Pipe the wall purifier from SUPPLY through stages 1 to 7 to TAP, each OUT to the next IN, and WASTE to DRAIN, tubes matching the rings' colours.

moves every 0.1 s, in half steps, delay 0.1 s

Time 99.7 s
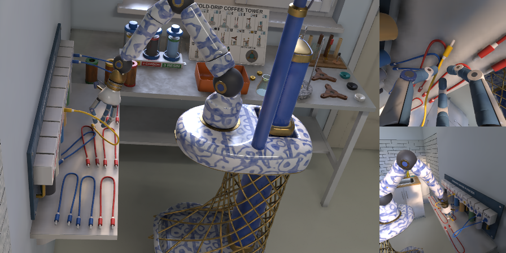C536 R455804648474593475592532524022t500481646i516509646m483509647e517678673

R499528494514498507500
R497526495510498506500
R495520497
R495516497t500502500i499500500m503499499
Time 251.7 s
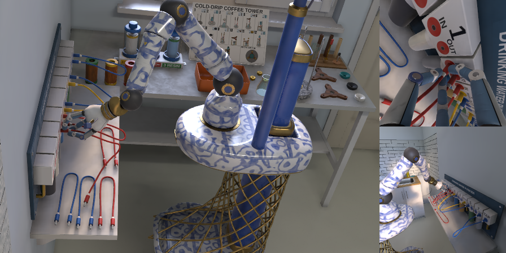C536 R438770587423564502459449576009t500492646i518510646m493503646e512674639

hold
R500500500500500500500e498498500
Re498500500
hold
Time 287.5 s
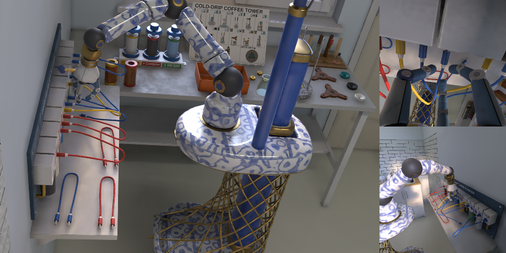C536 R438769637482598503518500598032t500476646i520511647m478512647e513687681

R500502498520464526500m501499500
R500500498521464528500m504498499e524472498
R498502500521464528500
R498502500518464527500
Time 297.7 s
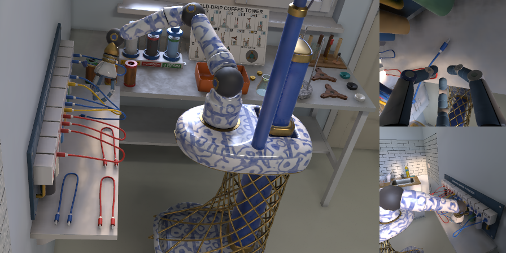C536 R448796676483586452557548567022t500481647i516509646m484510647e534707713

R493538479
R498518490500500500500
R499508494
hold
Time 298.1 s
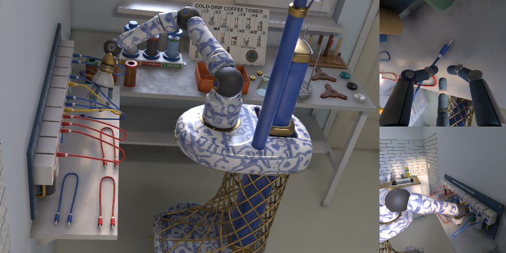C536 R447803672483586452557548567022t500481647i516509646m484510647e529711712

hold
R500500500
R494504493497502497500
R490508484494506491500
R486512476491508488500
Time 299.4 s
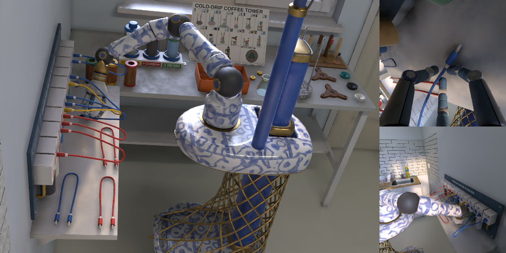C536 R443810663488583446567547558019t500483647i515509646m485508647e521718709

Rt500506498i493496497m507496497
Rt500509496i489493494m511494494
Rt500515492i482490488m518490488
Rt500514492i483490488m517490488
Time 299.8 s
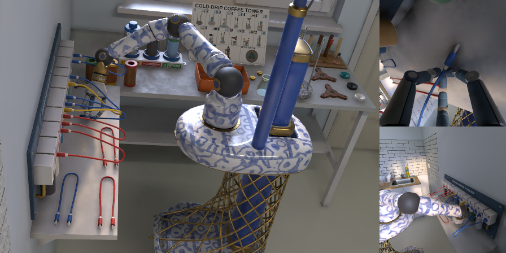C536 R442810663488583446567547558005t500489644i509506644m492505643e521719709

Rt500513493i484490489
hold
hold
hold
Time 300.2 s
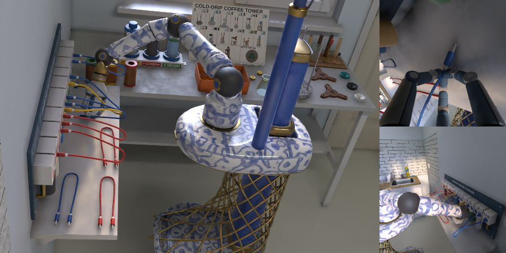C536 R442810663488583446567547558000t500492643i506505642m495504642e521719709

R504486507e510496506
R510472518504500499500e516486509
R529460528514498499500e525446500
R544452531526496498500e530410487
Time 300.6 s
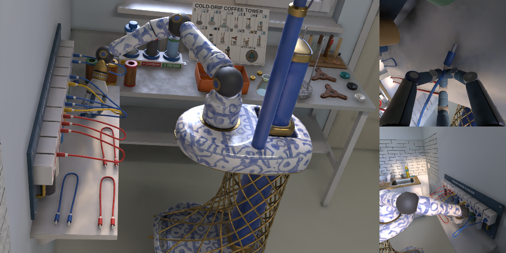C536 R443807665488584447567546558000t500492643i506505642m495504642e522717710

R543444533538496497500e521392466
R531438536546494495500e510390446
R519434537550494495500
R511432537552494494500
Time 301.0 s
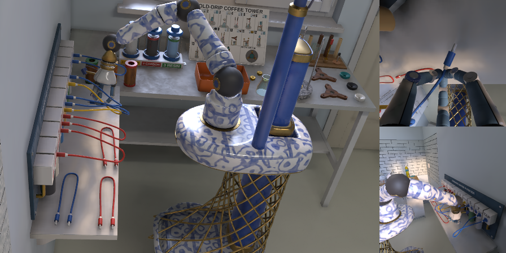C536 R451798671490593466566532568000t500492643i506505642m495504642e527696703

R509432537554494494500
R509430537554494494500
R509430537552492494500e502444428
R509432537547490497500e509456442
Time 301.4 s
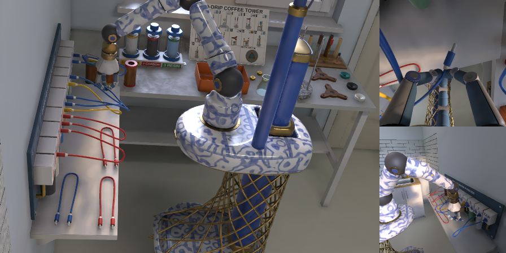C536 R454783682494600507563498578000t500492643i506505642m495504642e527678686

R509434539531480501500m514491490
R506434536511466504500
R495444522496458507500
R480458501487454507500
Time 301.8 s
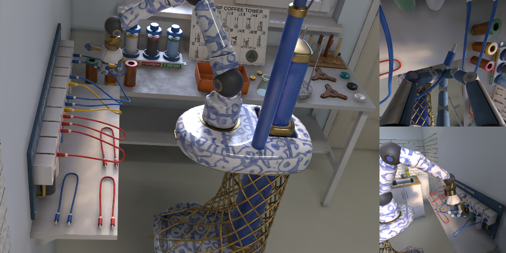C536 R456769690490596528550481584000t500492643i506505642m495504642e533669678

R462472478485452508500e521512536
R454486468483454508500
R454502472485458508500
R459518481487464507500
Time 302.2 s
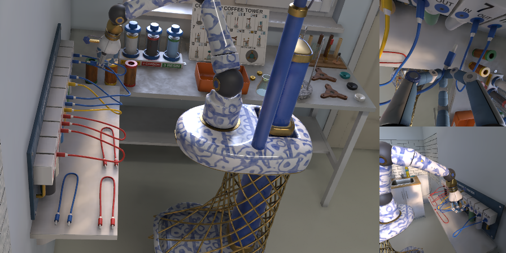C536 R449762686478597512520492598000t500492643i506505642m495504642e538670685

R469528489489474505500
R476528495493482504500
R485522497495486503500
R491516498497490503500
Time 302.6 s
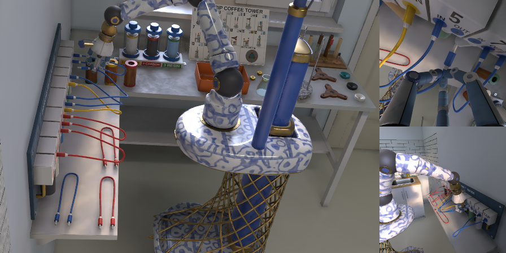C536 R441767683473596500499500600000t500492643i506505642m495504642e534677692

R496508501
R498502500
R498500500
hold
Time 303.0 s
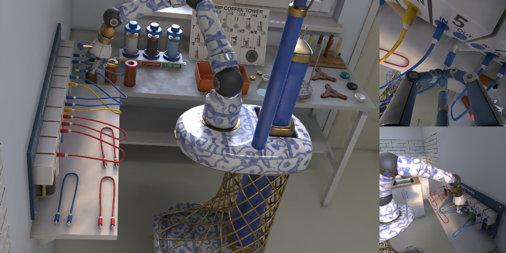C536 R440769683472596497495501600000t500492643i506505642m495504642e534680694

hold
hold
R496504499
R490510500498498500500
R486512501
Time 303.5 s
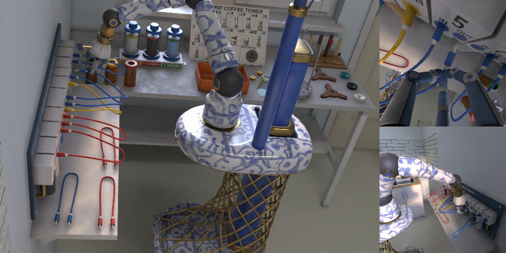C536 R439770683472596497495501600000t500492643i506505642m495504642e533680694

R486508501
R487504499
R489500498
R491500498
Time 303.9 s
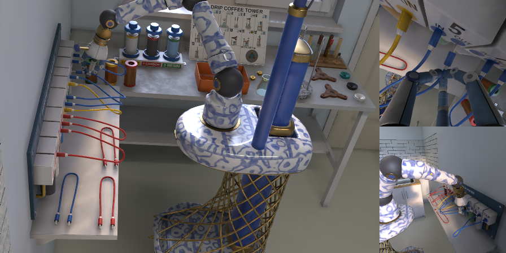C536 R436771683472596496494502600000t500492643i506505642m495504642e530682694

R491500498
R492498500e495508505
R494498499
hold
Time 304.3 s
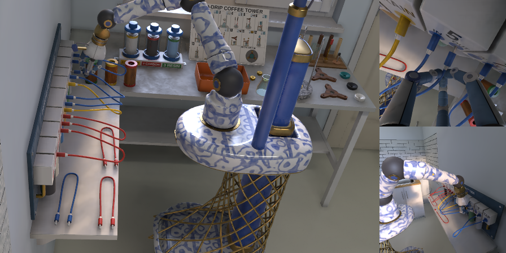C536 R435771683472596496494502600000t500492643i506505642m495504642e529684694

hold
hold
hold
R498502499500502500500t500510495i487491491m512492492
R497502497499504502500t500509496i489492492m511493493
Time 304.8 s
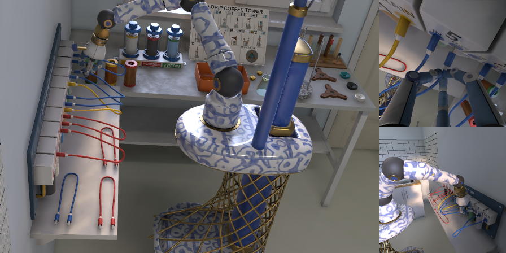C536 R434771683471596496494502600000t500492643i506505642m495504642e529684695

R493502497t500508496i489493493m510493493
R487500499500502502500t500508496i490493493m510493493
R485500499i490493494m509494494
R485500497i491493494
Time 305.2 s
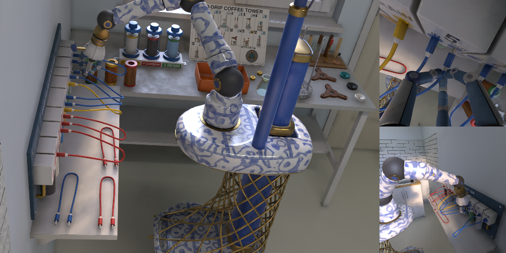C536 R433771682470595497496502600000t500492643i505505642m495503642e528684694

R485502499t500507497
R487502499m510495495
Ri493494495
Rt500508496
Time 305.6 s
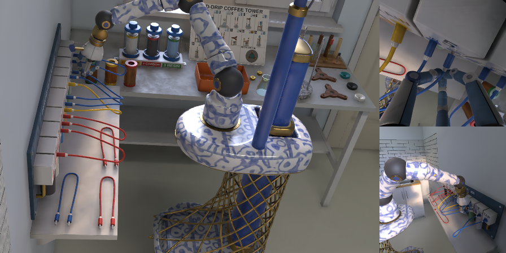C536 R432772682470595497496502600000t500491644i505505642m494503643e527685694

Ri492494495
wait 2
R496500499t500506497i494495496m508496495
R498500499t500498500i503499500m500501499
R498500500t500489502i512505503m490507502
R498498500500500502500t500487502i515507504m487508503
R500498500504492509500t500488502i513507504
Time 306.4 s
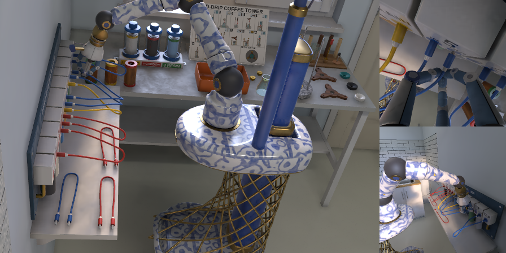C536 R432772682470595497496502600005t500487645i508506643m492504643e527684694

R502498500508484519500t500494501i507504502m493504502
R502498500512476524500t500499500
R500498498515472529500i501500500
R500498498515470531500e533482503
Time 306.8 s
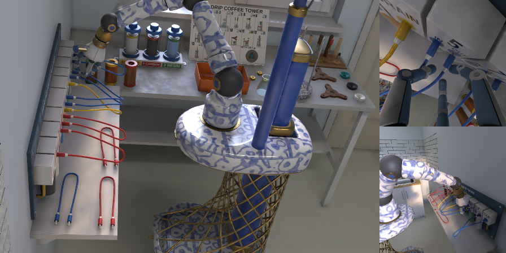C536 R432771682462592498489497599030t500476647i520512647m481511646e531682694

R500498498515470531500
R498496499515470531500
R499498496515472531500
R501502496513474528500i501498500
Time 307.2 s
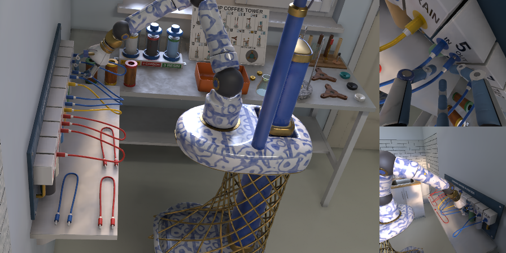C536 R431770682440580497468479592030t500477646i520513647m480511646e537677693

R501500494511476522500
R499494496508482517500
R498492499505490513500i501494499e485488462
R499498502503496505500i501495499
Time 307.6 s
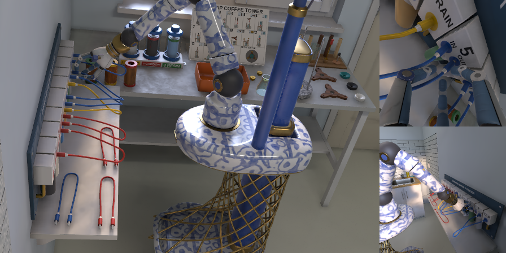C536 R431770681428569492458465584031t500477646i520515647m480511646e533669678

Ri500499500
hold
hold
R498500499i500501500
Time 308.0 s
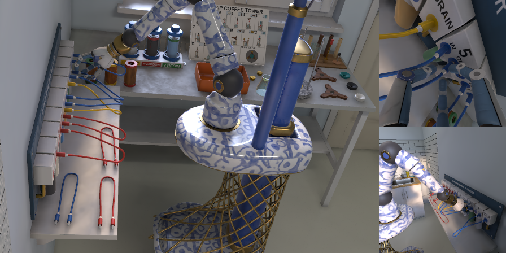C536 R430770681426567492457463582030t500477646i520511647m480511646e532669676

R495502497500502500500t500502500i497499500m502499500
Rt500504500i495498500m504498500
Rt500504500
Rt500504500i501500500m504498500
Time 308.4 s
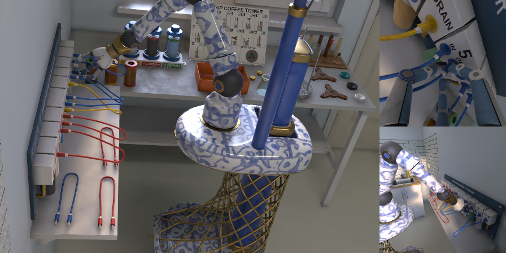C536 R430770681426567492458463583026t500480646i519511647m482510647e531669675

Rt500504500m504498500
Rt500504500i501501499m504498500
Rt500504500m504497500
Rt500504500m504497500
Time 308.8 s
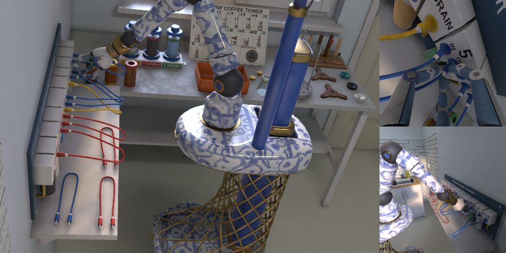C536 R430770681426567492458463583020t500485646i520511647m486508647e531669675

Rt500504500m504497500
Rt500504500m505498500
Rt500502500m505498500
Rt500499500m505497500
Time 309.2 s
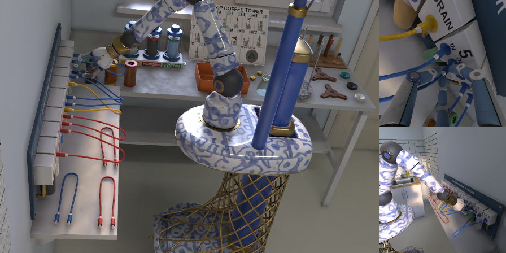C536 R430770681426567492458463583014t500489647i520511646m491505647e531669675

Rm503498500
Rt500508497i492495497m509495495
Rt500513494i486492494m514492490
Rt500511495i488493494m512493491
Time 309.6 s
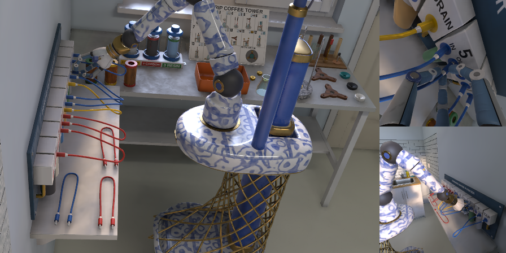C536 R430770681426567492458463583011t500489647i519511646m494504647e531669675

R498502500t500512494i485491493m514491490
R494504501t500513493i483490492m516490488
R488504501t500515492i481489490m518489486
R482506502t500517490i479488488m520487484
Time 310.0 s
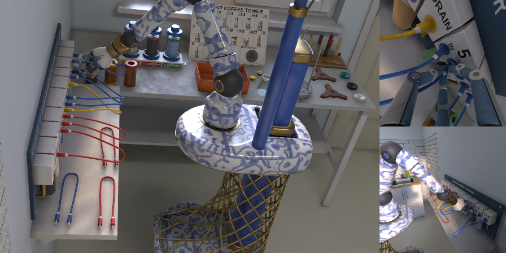C536 R430770681426566492458463583009t500490646i518510646m494504646e531669675

R478508501t500519489i477488487m522487482
R476508502m522488483
R471510500
R469510499
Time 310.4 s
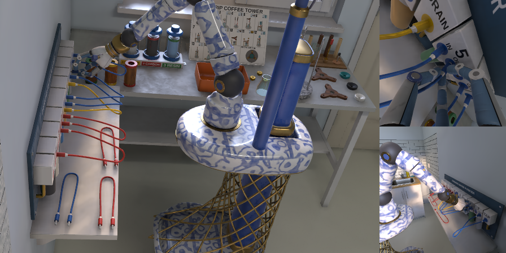C536 R429769682425566492458463583008t500489646i518507644m494501645e531670677

R467510497
R464510496
R464510496
hold
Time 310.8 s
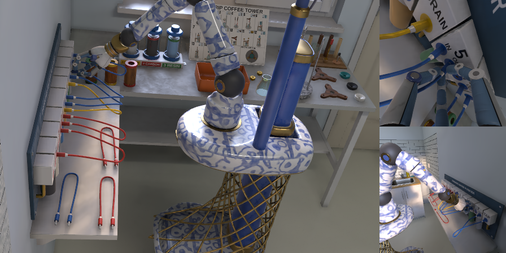C536 R428769682426567492458463583009t500488647i518507643m494500645e530670678

hold
R472508496
hold
hold
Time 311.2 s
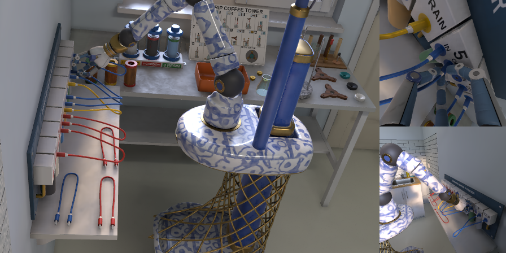C536 R427770682426566492458463583009t500488647i517507643m493499645e530671678

R479508497
R487506497
R495506495
R503506495
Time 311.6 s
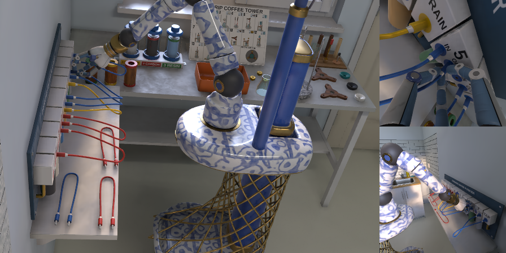C536 R427770682425566492458463583009t500488647i518507643m494500645e530670678

R505506495
R503506495
R503504495
hold
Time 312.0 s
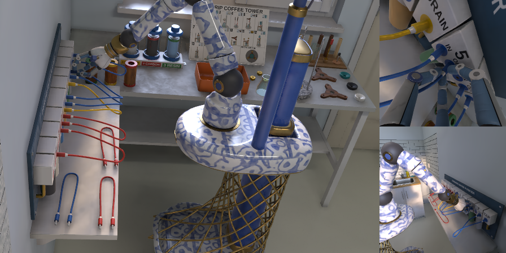C536 R428770682425566492458462583008t500490647i518509645m494502646e530670676

hold
R500500500500500500500
hold
hold
hold
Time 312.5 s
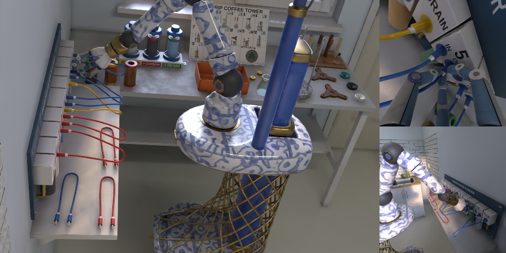C536 R428770682424565492459462583008t500490647i518509645m494502646e530670676

Rt500518489i479489489m521489484
R503502497501500496500t500509494i485493494m511495492
R505504497t500497499i494498500m497503499
R505504497501500496500t500491500i498500502m490507501
Rt500491500i498500502m489507501
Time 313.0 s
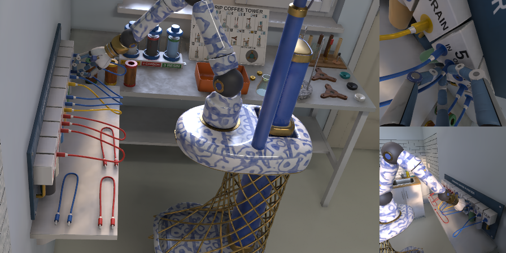C536 R428770682425566492458462583010t500489646i518509645m493503646e530669676

Rm491506501
Rt500498500m496502501
Ri497499499
R500504500
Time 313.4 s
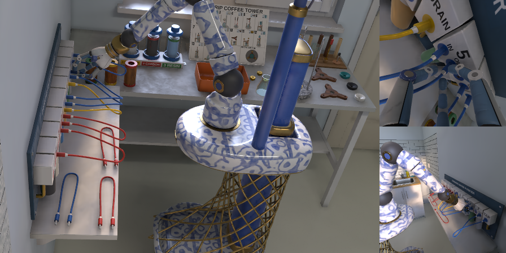C536 R429770681426566493458462583025t500480646i518511647m483510647e531669676

Ri496498499
R502502500
R504500501
R511492502501500498500
R521474501508502498500i496497498
R528462487514502497500i498499499
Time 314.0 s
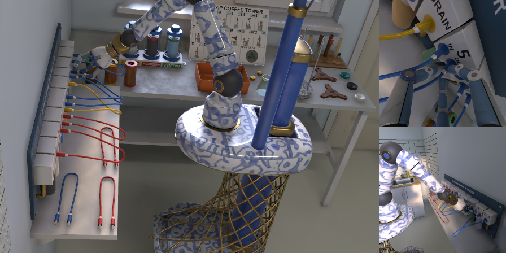C536 R430769682426567493458462582023t500480646i516510647m483510647e532668676

R526468455519502495500i501500500
R523480431521504495500
R518486420521504495500
R515490423519502495500i501501500
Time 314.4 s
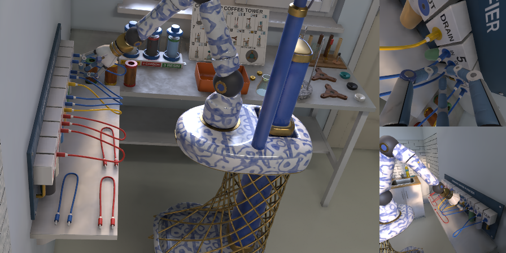C536 R435763674428569503458453578022t500480646i515509646m483510647e535661659

R511496425518500496500
R509500422515500494500
R512500401514496491500
R514498382513490487500
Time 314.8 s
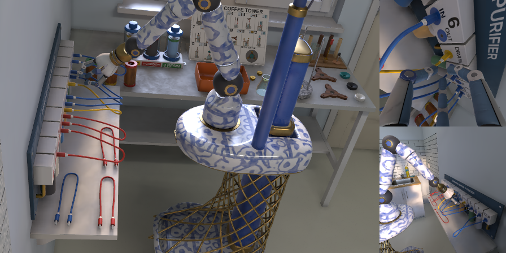C536 R438762658430570512457445571023t500480646i516510646m483510647e536658638

R515498369512482483500
R516498365510478479500
R518500364505476476500
R517498363505476476500
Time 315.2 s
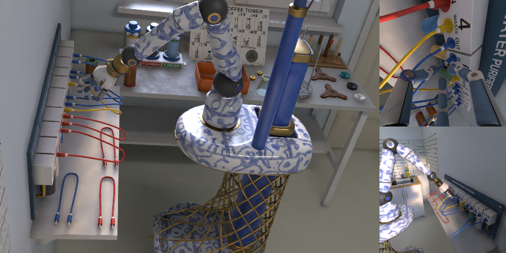C536 R442762632438577511443445561023t500480646i516510646m483510647e542659619

R516498365505476476500
R516500365505476476500
R518500366503476477500
R518498366503476477500
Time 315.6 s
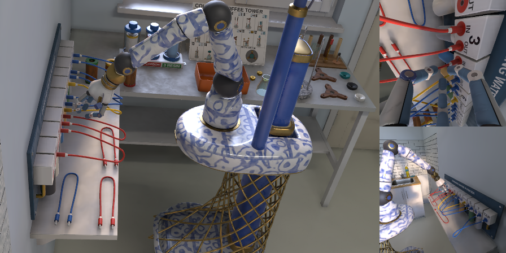C536 R446762603451587505424454547023t500480646i516510646m483510647e543662612

R516498367505474476500
R516500367505474476500
R516500367503476477500
R514500367503476477500
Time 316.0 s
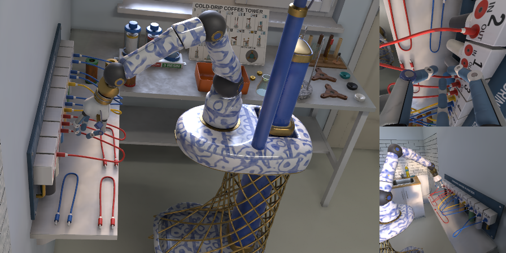C536 R450762574466594501411467530023t500480646i516510646m483510647e539667603

R512508376503476479500
R509522387501478479500
R501548414502482481500
R491576443503484485500
